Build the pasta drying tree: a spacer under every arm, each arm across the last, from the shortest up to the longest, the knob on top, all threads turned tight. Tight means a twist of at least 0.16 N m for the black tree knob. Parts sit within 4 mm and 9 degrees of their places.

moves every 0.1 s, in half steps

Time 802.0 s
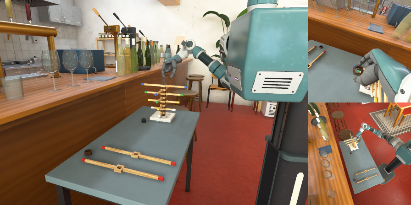C516 R521538537482591461408499540019t515522624i515567626m506545563r490542557l478542551e603536499

R495458616500522500500t501514497i502487497m500500499r499501499
R495474618502522499500t501516496i502486496
R493488618502520499500t501517496i502484495
R494502607502516499500e466432534
R496510592502512499500
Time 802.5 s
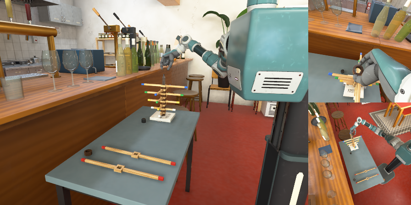C516 R519531568476590464417500555018t515523624i515567625m506545563r489543556l478542551e593520510

R499514565
R500512537
R500508515
Rt500513497i502486497
Rt500508498i502491498
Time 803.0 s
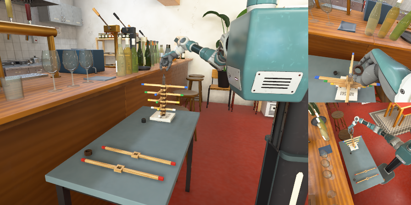C516 R519534578475590465418500557018t515522624i515567625m506545563r489543556l478542551e589512513

R503500495t500507499i501493499
Rm500500501r500500501
hold
R502498493i501492498r500499501
R504498493
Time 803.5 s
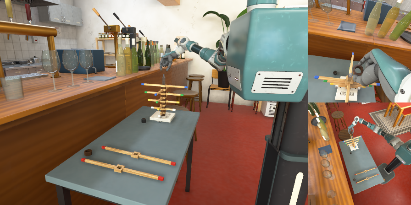C516 R519534578475590465418499557019t515522624i515568626m506545563r490543557l478542551e589513513

hold
hold
hold
R500500485
R497504474
